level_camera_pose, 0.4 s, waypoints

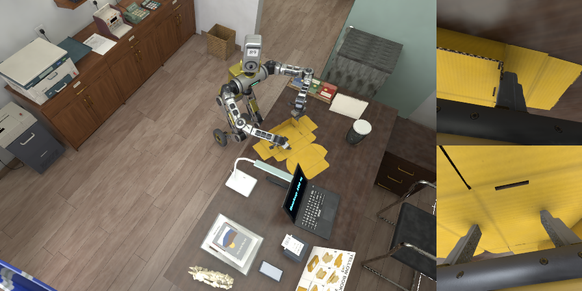R 515 1762 1058, 46 82 34, -59 0 81, 94. L 618 1721 1249, 10 98 -15, 84 0 55, 0. Base. Camera 2540, 0 86 51, 100 0 0
R629940515546582534441500581094 L655930562510598485584500555000 B500500500

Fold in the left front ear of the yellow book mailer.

R628943515545583533441500580094 L639931558510598485584500555000
